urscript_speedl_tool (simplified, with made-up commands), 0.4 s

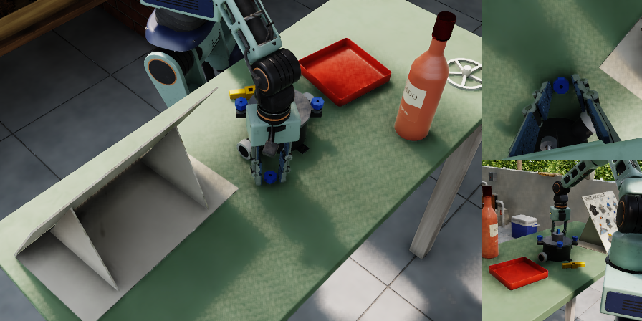R 59 969 779, 0 100 -1, -99 0 -17, 39. Camera 992, 0 77 64, 100 0 0

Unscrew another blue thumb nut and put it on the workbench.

speedl(in_tool([-0.001, -0.001, -0.049, 0.00, 0.00, 0.12]), a=5)
rq_move(182)
